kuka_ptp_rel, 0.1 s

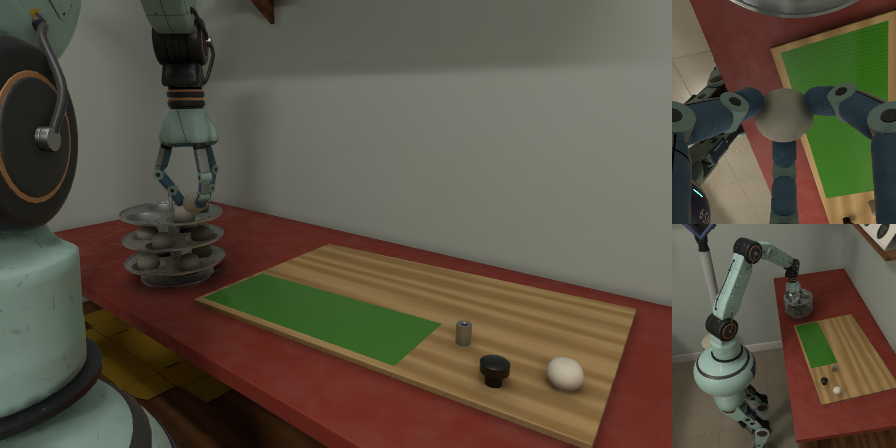R joints -42 29 98 -5 50 87, 377 344 190, 0 -1 -100, 75 -66 0, 31, tips 0 -24 146, 21 12 146, -20 12 146. Torso joints 312. Base. Camera -78 -383 362, 72 64 -26, 66 -75 -1

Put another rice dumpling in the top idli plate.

PTP_REL {A1 -1.93, A2 2.12, A3 -3.71, A4 0.20, A5 1.63, A6 -0.25}
GRIP(16.1)
SET_thumb({thumb_x 0.0, thumb_y 0.9, thumb_z -1.0})
SET_index({index_x -1.1, index_y -0.9, index_z -1.0})
